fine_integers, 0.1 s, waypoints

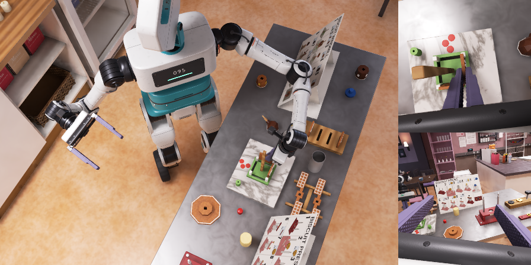R 349 -340 395, 82 56 -16, 51 -82 -27, 128. L 462 260 116, -25 -23 -94, -70 71 1, 6. Base. Camera 1089 -139 1725, -46 9 -88, 32 95 -7
34949,-33986,39538,-20203,-3320,-15832,12800,46164,26049,11631,10729,-25974,1768,629,0,0,0

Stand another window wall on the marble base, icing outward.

34947,-33984,39539,-20203,-3321,-15833,12800,46161,26065,10659,10696,-25936,1922,647,-9,-2,1
